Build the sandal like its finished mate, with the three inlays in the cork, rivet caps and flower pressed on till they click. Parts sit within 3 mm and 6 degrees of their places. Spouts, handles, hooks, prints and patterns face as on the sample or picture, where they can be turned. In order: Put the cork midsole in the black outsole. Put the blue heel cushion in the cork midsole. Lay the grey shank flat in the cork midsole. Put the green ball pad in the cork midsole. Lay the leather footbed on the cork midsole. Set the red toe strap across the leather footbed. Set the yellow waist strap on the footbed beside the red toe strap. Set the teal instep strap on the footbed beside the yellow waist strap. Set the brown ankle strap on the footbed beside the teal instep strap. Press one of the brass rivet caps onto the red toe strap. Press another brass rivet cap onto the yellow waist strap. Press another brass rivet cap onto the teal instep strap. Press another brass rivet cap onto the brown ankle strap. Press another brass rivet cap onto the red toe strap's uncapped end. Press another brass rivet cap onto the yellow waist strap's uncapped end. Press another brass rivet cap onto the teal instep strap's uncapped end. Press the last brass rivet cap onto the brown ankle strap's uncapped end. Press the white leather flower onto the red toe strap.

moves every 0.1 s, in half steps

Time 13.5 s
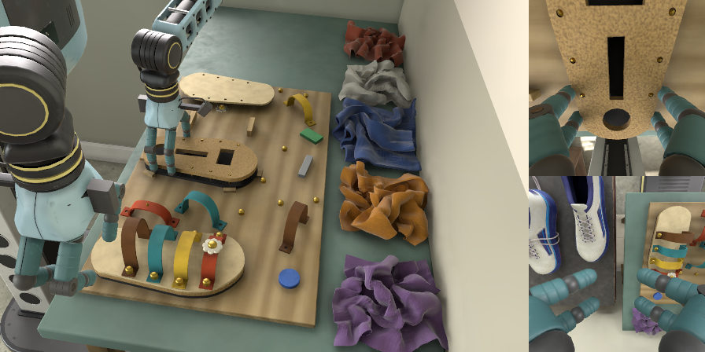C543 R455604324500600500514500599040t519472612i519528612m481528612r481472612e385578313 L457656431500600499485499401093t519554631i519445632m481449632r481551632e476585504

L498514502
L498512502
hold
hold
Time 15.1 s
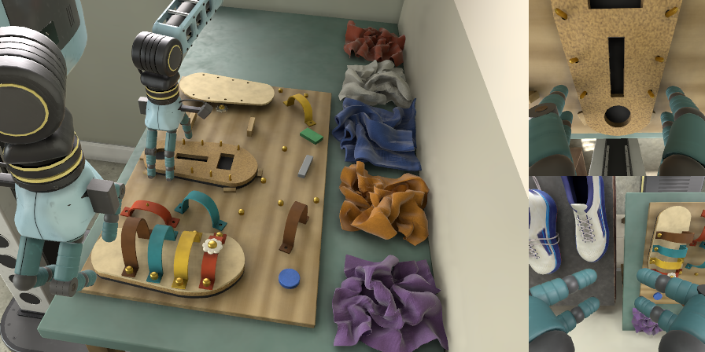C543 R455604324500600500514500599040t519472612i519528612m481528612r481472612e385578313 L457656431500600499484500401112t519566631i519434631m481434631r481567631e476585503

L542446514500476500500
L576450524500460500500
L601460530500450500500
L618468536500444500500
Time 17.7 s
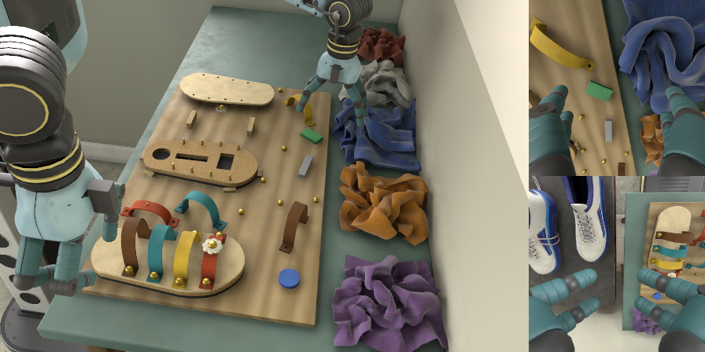C543 R455604324500600500514500599040t519472612i519528612m481528612r481472612e385578313 L541643454500600500594500466112t519566631i519434631m481434631r481566631e476582496

R498506498504502499500
R497510494508504499500
R497516492510506499500
R499522490514506498500
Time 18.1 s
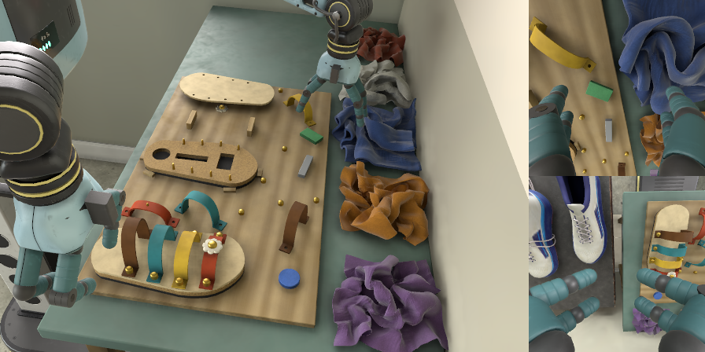C543 R455606323500600505516495599040t519472612i519528612m481528612r481472612e384579313 L541643454500600500594500466112t519566631i519434631m481434631r481566631e476582496

R501528492518506498500
R503534495520506497500
R508540499524506497500
R513546504526506496500
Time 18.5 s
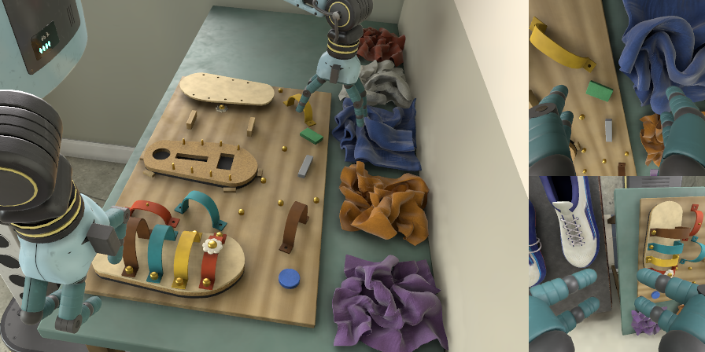C543 R456612322502599517519483597040t519472612i519528612m481528612r481472612e382581313 L541643454500600500594500466112t519566631i519434631m481434631r481566631e476582496

R520552513529504494500
R530556524531500494500e531590508 Le499502496
R539558537533496493500e546606512
R558560557535490493500e567614515
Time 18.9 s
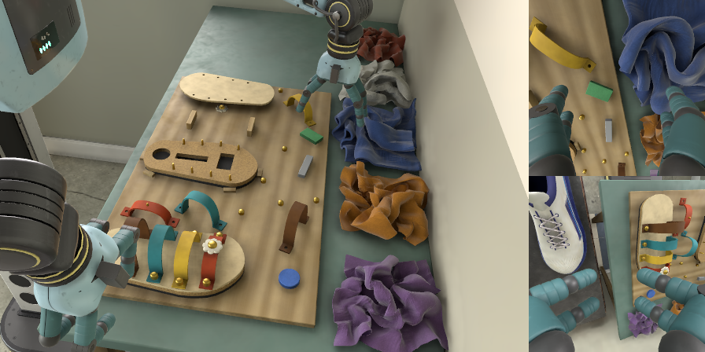C543 R458620323505595531522468592040t519472612i519528612m481528612r481472612e382586314 L541643454500600500594500466112t519566631i519434631m481434631r481566631e476582496

R581566586539480493500e589602516
R598562608535474491500e601578518
R599548614529470492500e601550518
R591532615521470491500e600532521
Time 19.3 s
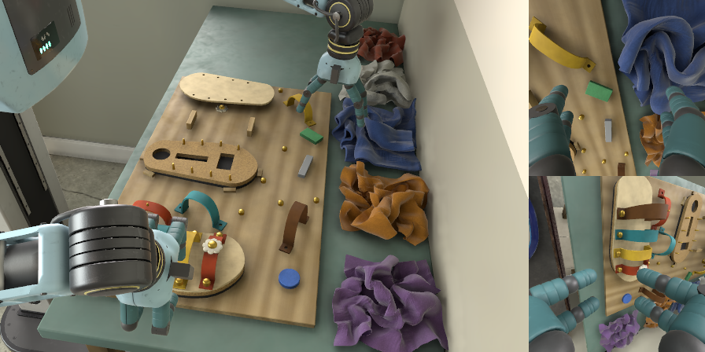C543 R473630339502587550508450586040t519472612i519528612m481528612r481472612e395600316 L541643454500600500594500466112t519566631i519434631m481434631r481566631e476582496

R586522613515470492500e602512520
R582514614509468493500e604496522
R580506610501466494500e607482526
R575500603495466493500e603466526
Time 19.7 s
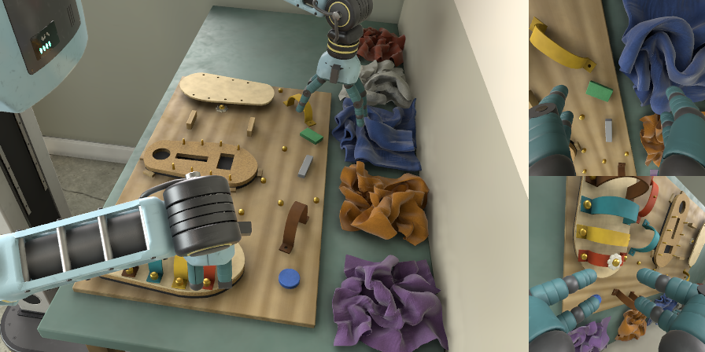C543 R487633357495584554491446584040t519472612i519528612m481528612r481472612e412601320 L541643454500600500594500466112t519566631i519434631m481434631r481567631e476582496

R567494590487468492500e599450527
R561490574479470491500e591438528
R556486555472472490500e581430529
R551484535468476490500e573422530
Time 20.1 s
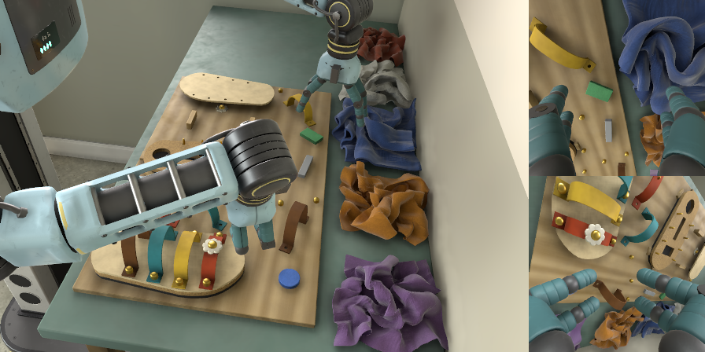C543 R497632369490590542474456586040t519472612i519528612m481528612r481472612e427593324 L541643454500600500594500466112t519566631i519434631m481434631r481566631e476582496

R549480516466482489500e560414528
R544474496464486489500e550414527
R542470480462490489500e538416527 Le499502494
R536466469462494489500e530422526
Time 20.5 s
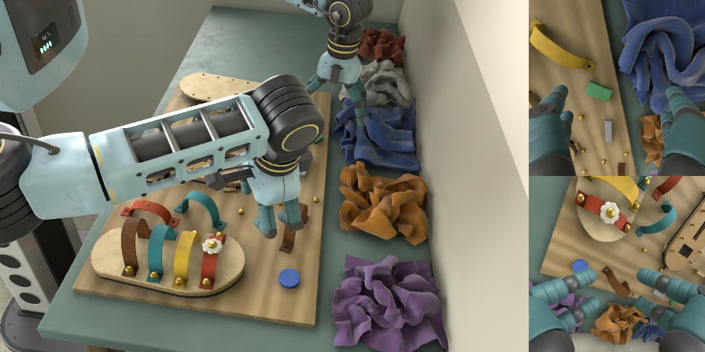C543 R505628368492597523464476590040t519472612i519528612m481528612r481472612e436579328 L541643454500600500594500466112t519566631i519434631m481434631r481567631e476582496

R533464461464496489500e519424524
R528464458468498490500e511434521
R523464459473500492500e509444519
R517468465479500493500e504456516
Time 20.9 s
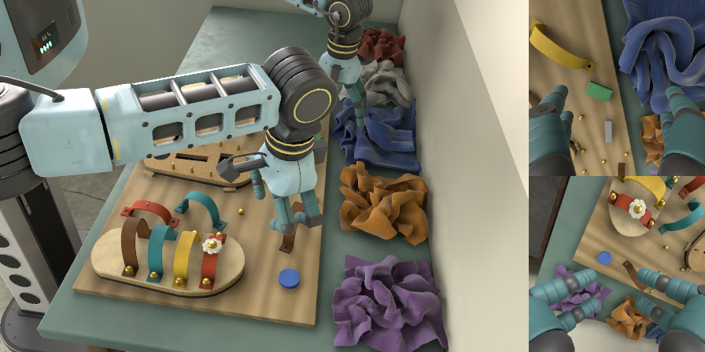C543 R510623361497600506462493592040t519472612i519528612m481528612r481472612e438568332 L541643454500600500594500466112t519566631i519434631m481434631r481566631e476582496

R512474472483502494500e504466514
R507482481489502495500e503478510
R503488492494500497500
hold
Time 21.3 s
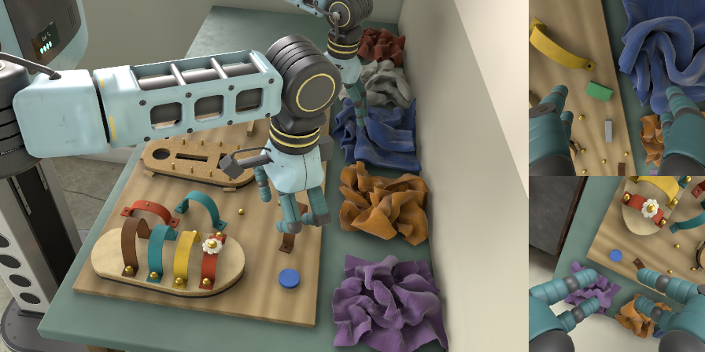C543 R511620357500600500463499593040t519472612i519528612m481528612r481472612e438563333 L541643454500600500594500466112t519566631i519434631m481434631r481567631e476582496

R498498500
hold
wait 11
R498518502 Lt500495500i500505500m500505500r500495500
R498542500 Lt500488500i500512500m500512500r500488500
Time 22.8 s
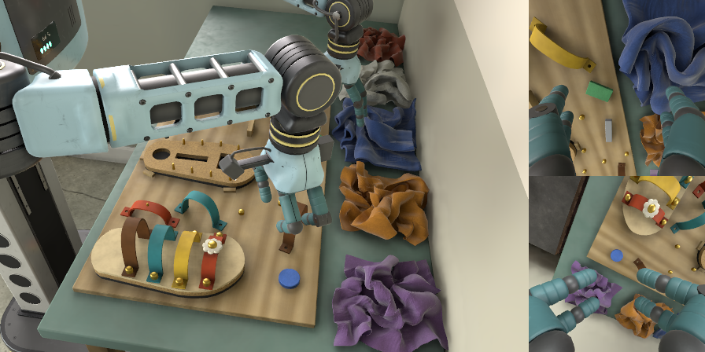C543 R511621357500600500463500593040t519472612i519528612m481528612r481472612e438563333 L541643454500600500594500466112t519565631i519435632m481435631r481565631e476582496

R498574500 Lt500489500
R498598500 Lt500489499i500510499m500510499r500489499
R498614500 Lt500489499i500510499m500510499r500489499
R496620503 Lt500489496i500511499m500511498r500489498
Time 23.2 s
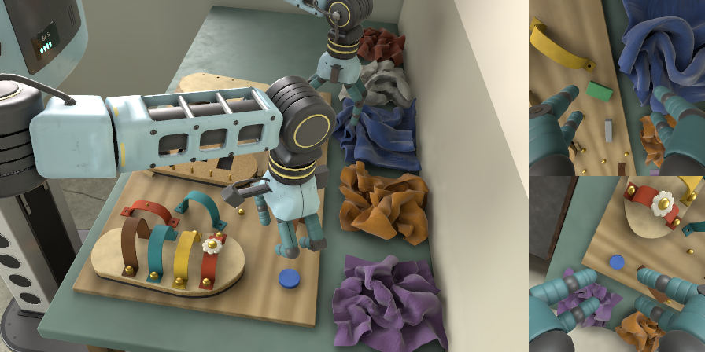C543 R511635357499600500463500593040t519472612i519528612m481528612r481472612e439569333 L541643454500600500594500466085t519550631i519449631m481449631r481551631e476582496

R496616501 Lt500487488i500512492m500512492r500488491
R496606501 Lt500483482i500513486m500515485r500485485
R496586501 Lt500486485i500516483m500516483r500484483
R498566502 Lt500490490i500513486m500512486r500488487
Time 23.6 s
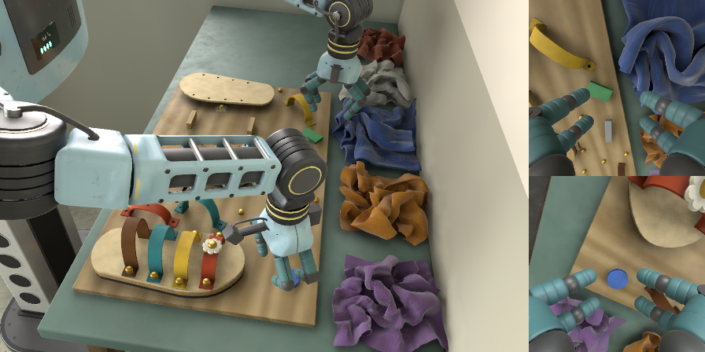C543 R511653357499600500463500593040t519472612i519528612m481528612r481472612e441576334 L541643454500600500594500466049t519530614i519465620m481466619r481534619e476582496

R498540502 Lt500491495i500510490m500509491r500491491
R498520500 Lt500495498i500508494m500508495r500492495
Lt500498499i500507497m500504498r500496498
Lt500498499i500502498m500502498r500497498
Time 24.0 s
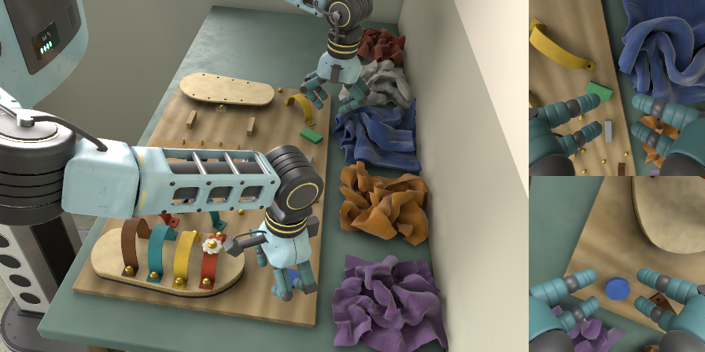C543 R511658357500600500463500593040t519472612i519528612m481528612r481472612e442579334 L541643454500600500594500466030t519523610i519477610m481476610r481524610e476582496

Lt500499499i500501499m500502499
Lt500497499i500503498m500504498r500496498
Lt500499500i500501500m500501500r500499500
Lt500498499i500504499m500503499r500496499
L494498503t500500501i500500501m500501501r500499501
hold
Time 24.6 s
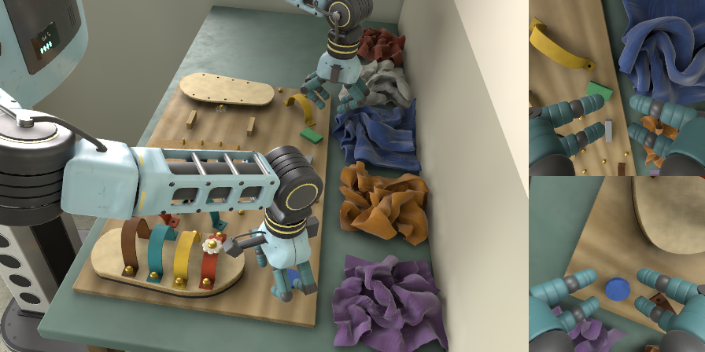C543 R511658357500600500463500593040t519472612i519528612m481528612r481472612e442579334 L541643454500600500594500466024t519520609i519480608m481480609r481520608e476582497

Lr500501501
hold
hold
R499506504500502500500
R499512504
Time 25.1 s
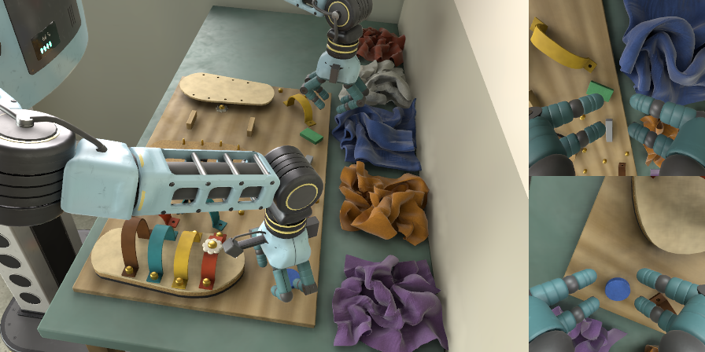C543 R511658357500600500463500593040t519472612i519528612m481528612r481472612e442579334 L541643454500600500594500466025t519520610i519479609m481480610r481520609e476582497

R499520504
R496526503
R496524503
R498520500
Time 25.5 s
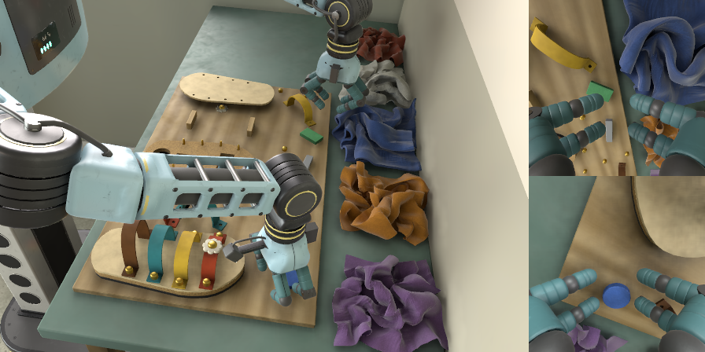C543 R511662357500600500463500593040t519472612i519528612m481528612r481472612e443580335 L541643454500600500594500466025t519520610i519479609m481480610r481520609e476582497

hold
hold
R498500502
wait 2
R496500503t500508497i500492497m500492497r500508497
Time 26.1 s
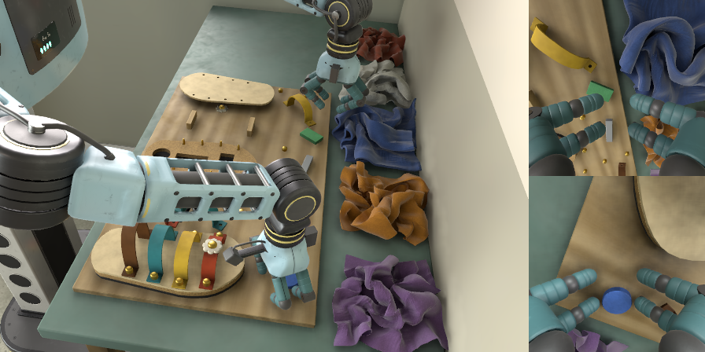C543 R511664357500600500463500593040t519472612i519528612m481528612r481472612e443581335 L541643454500600500594500466025t519520610i519479609m481480610r481520609e476582497

R498502502t500502499i500497499m500497499r500503499
Rt500503499i500495498m500495498r500505498
R498502500t500502497i500495496m500495496r500505496
Rt500503497
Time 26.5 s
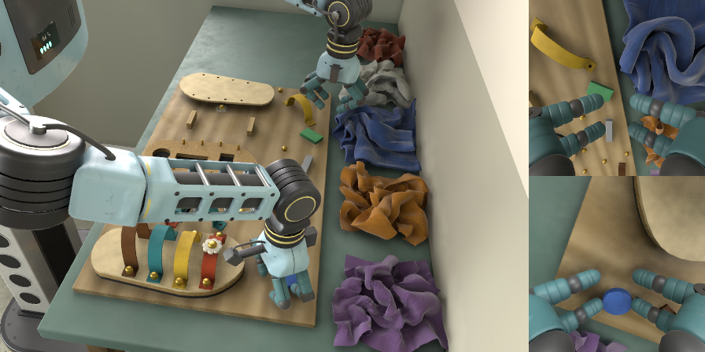C543 R511664358500600500463500593029t519477610i519522610m481523610r481477610e443582335 L541643454500600500594500466025t519520610i519479609m481480610r481520609e476582497

Rt500505497i500494496m500493496r500507496
Ri500496498m500494497
hold
Rt500501500i500499500
R496496503
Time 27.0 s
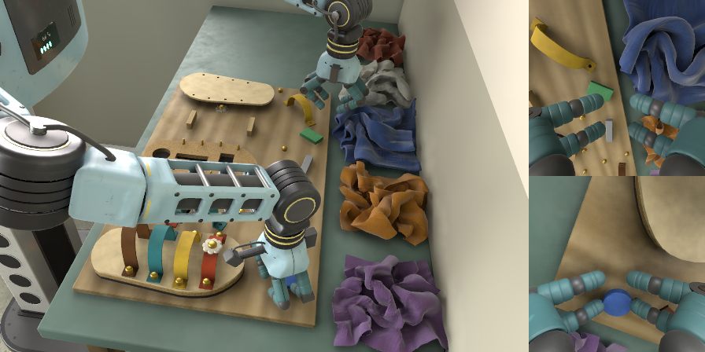C543 R511665357500600500463500593019t519482607i519517606m481522609r481478609e443582335 L541643454500600500594500466025t519520610i519479609m481480610r481520609e476582497

R495478505498498500500
R489458512498492500500
R472446534500476500500e490466487 Le499500494
R450444561500458500500
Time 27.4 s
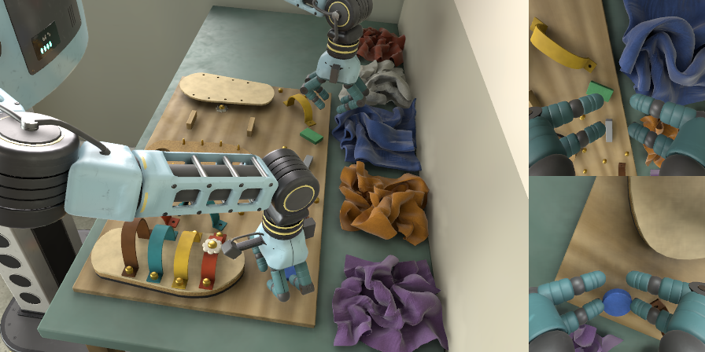C543 R510660359500600500459500591019t519482607i519517606m481522609r481478609e442579334 L541643454500600500594500466025t519520610i519479609m481480610r481520609e476582497

R429448585500444500500
R417452598500436500500
R411456603500432502500
R410462607500430502500
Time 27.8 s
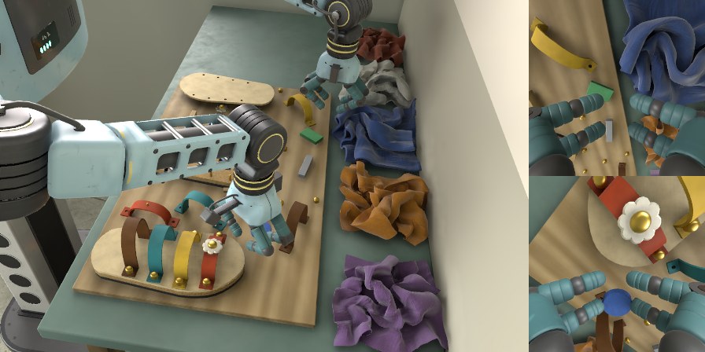C543 R498652374501600499432501573019t519482607i519517606m481522609r481478609e439573331 L540643454500600500594500466025t519520610i519479609m481480610r481520609e476582497

R408468608500430502500
R408476610500430502500
R406486612500432502500
R406496612500432502500e531492532
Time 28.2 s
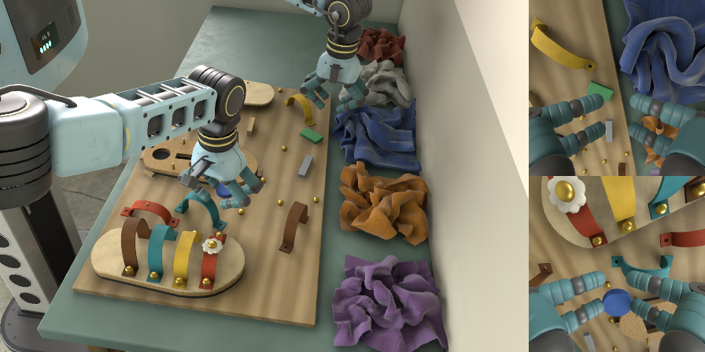C543 R484648391501600499409501542019t519482607i519517606m481522609r481478609e440571332 L540643454500600500594500466025t519520610i519479609m481480610r481520609e476582497

R406506612500430502500e541494547
R406514612502430502500e544498553
R406522610502430502500
R408528608502432502500
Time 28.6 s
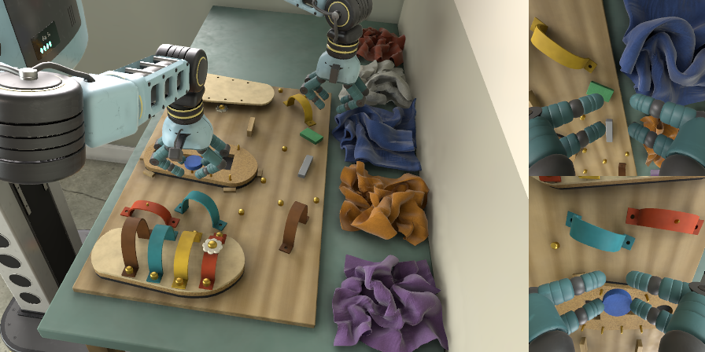C543 R469649409501600499400501504019t519482607i519517606m481522609r481478609e446570340 L540643454500600500594500466025t519520610i519479609m481480610r481520609e476582497

R413530601500436502500
R422530592500442502500
R437532573500454502500
R455532553502466502500
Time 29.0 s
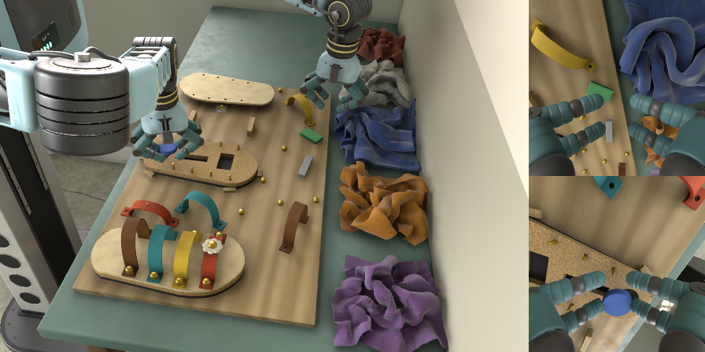C543 R457654424500600499404500471019t519482607i519517606m481522609r481478609e454573353 L541643454500600500594500466025t519520610i519479609m481480610r481520609e476582497

R474528530502480502500
R488522514
R494514503
hold
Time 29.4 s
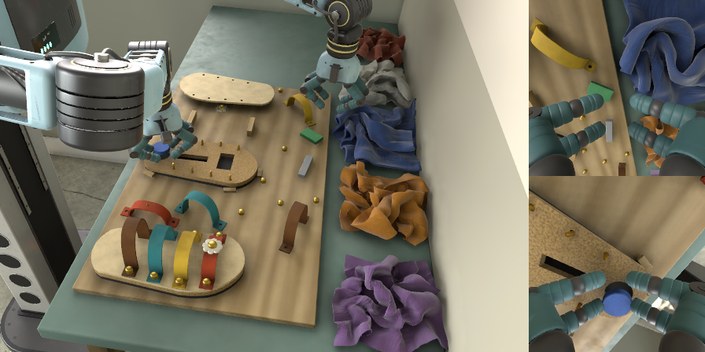C543 R454658428500600499407499463019t519482607i519517606m481522609r481478609e456576357 L541643454500600499594500466025t519520610i519479609m481480610r481520609e476582497

hold
R498500500
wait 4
R498500498
hold
hold
hold
R499500496
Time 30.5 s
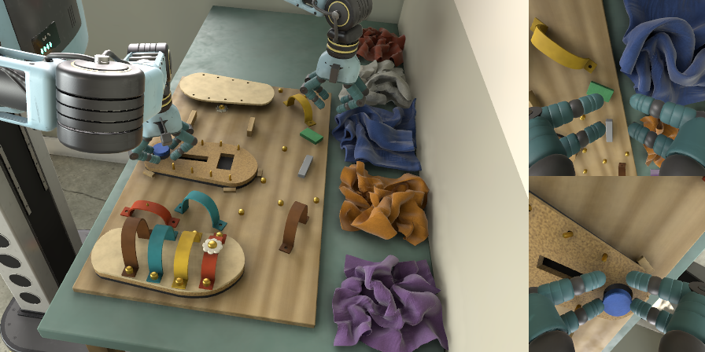C543 R454659427500600500407500463019t519482607i519517606m481522609r481478609e456576357 L541643454500600499594500466025t519520610i519479609m481480610r481520609e476582497

R499500492
R499504492
R497508494
R498508498
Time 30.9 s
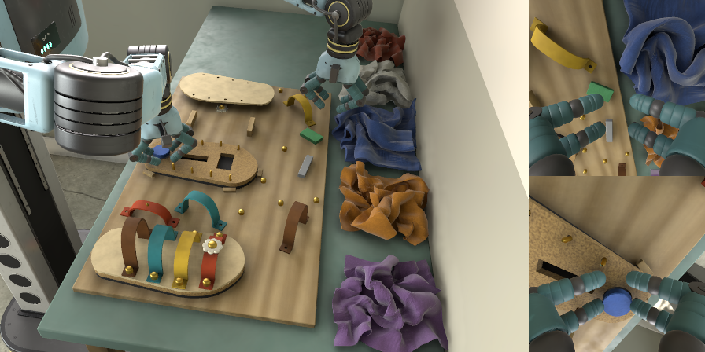C543 R454660426500600500407500463019t519482607i519517606m481522609r481478609e456576356 L541643454500600499594500466025t519520610i519479609m481480610r481520609e476582497

R498506500
R498502500
hold
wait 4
R496500503
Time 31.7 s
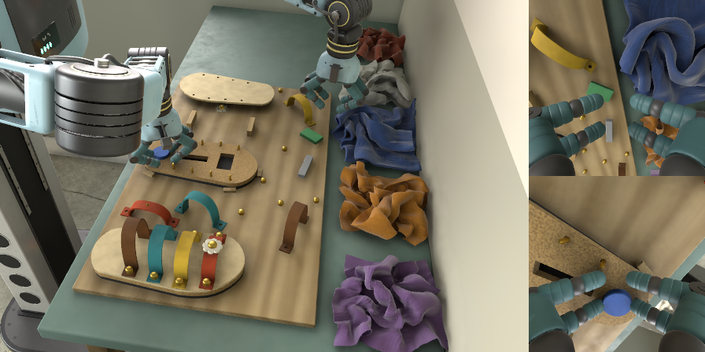C543 R454660426500600500407500463019t519482607i519517606m481522609r481478609e456577356 L541643454500600499594500466025t519520610i519479609m481480610r481520609e476582497

hold
hold
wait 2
Rt500498501i500503502m500497499r500503499
Rt500494503i500507504m500502501r500498501
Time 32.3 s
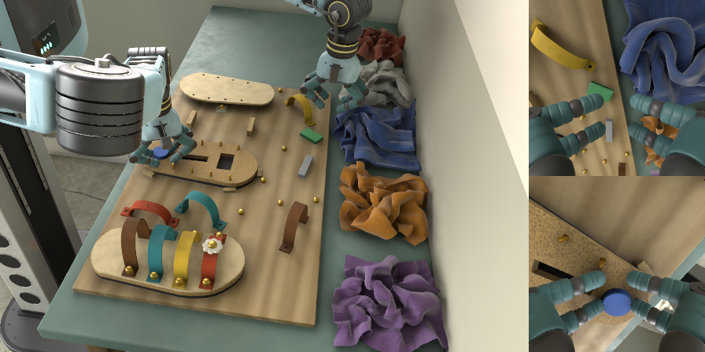C543 R454660427500600500407500463021t519481608i519518607m481522609r481478609e456577356 L541643454500600499594500466025t519520610i519479609m481480610r481520609e476582497

Rt500491505i500510505m500505503r500495503
Ri500509504m500505503r500494503
Rt500495502m500505503r500494503
Rt500496502m500505503
Rt500496501i500503501r500496502
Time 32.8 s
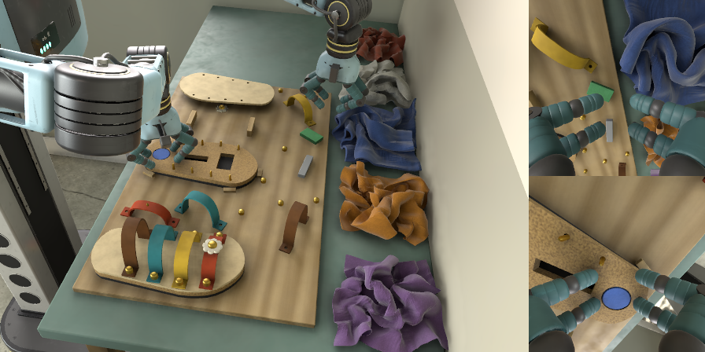C543 R453660427500600500407500463037t519473611i519527611m481526611r481473611e456576356 L540643454500600499594500466025t519520610i519479609m481480610r481520609e476582497

Rt500497501r500496502
Rt500497501i500502501m500504502
Ri500502501m500504502
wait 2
R498502498500498500500r500497502 L495500497
R498488488500494500500 L487508480
R500468474500486500500t500498501 L474520457e500502482
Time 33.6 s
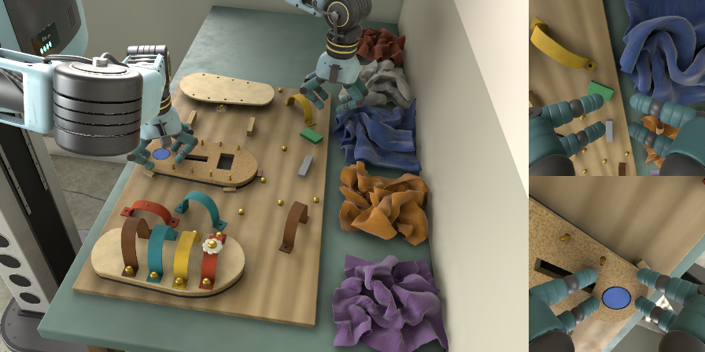C543 R454659426500600500407500462040t519472612i519528612m481529613r481471613e455576355 L540644454500600499594500466025t519520610i519479609m481480610r481520609e476582497

R504450445500472500500t500499500i500501500m500501500 L460534431
R506438414498458500500t500500499i500500499m500499499r500501499e450450414 L447546410
R509434392498448500500t500501499r500502498e429450395 L444554401
R510434382500442500500m500499499e410454387 L444556405
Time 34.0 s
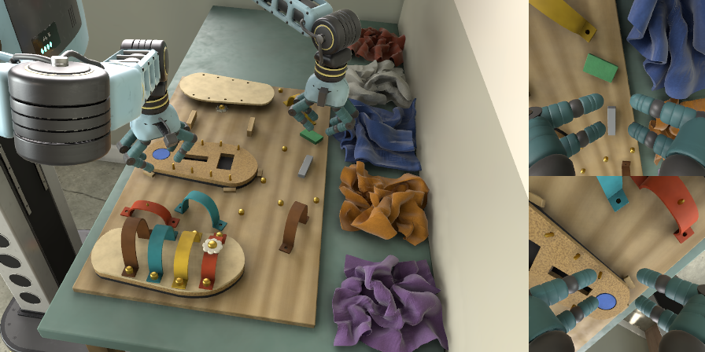C543 R455651415500600500417500445039t519472612i519528612m481529613r481471613e448569343 L533650441500600500594500466025t519520610i519479609m481480610r481520609e476584491

R511436375500440500500e396472391 L453550420
R511440373498438500500e385482395 L463540438500500498500
R512442371498438500500 L476524461
R513446373498438500500
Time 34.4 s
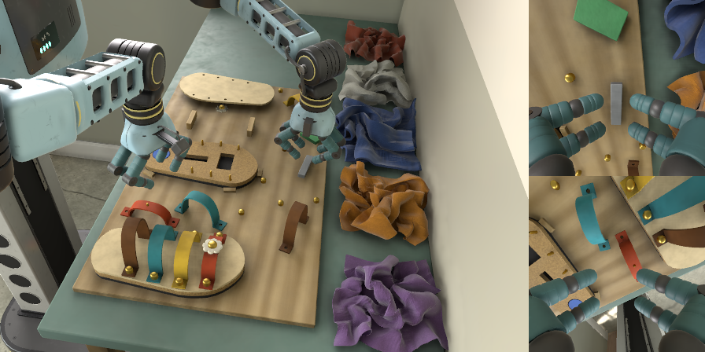C543 R457641394501600500440501420039t519473612i519527612m481528612r481472612e430566325 L527658429500600500594500466025t519520610i519479609m481480610r481520609e474588483

R510450380498442500500
R509458390498448500500
R507466406498456500500
R506474426498466500500
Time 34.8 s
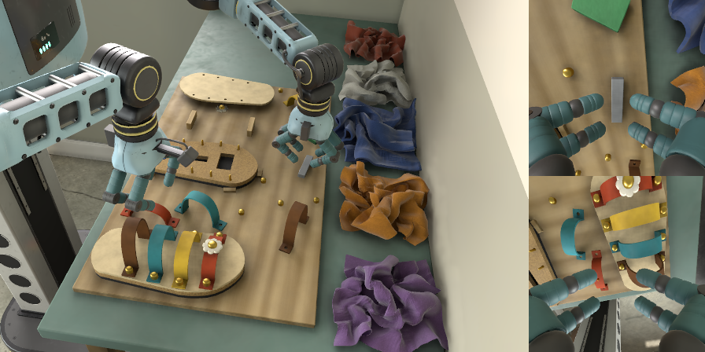C543 R459633376501600501466501406039t519473612i519527612m481528612r481472612e412569316 L527658428501600500594499466025t519520610i519479609m481480610r481520609e474588483

R502482455498478500500
R501490478
hold
hold
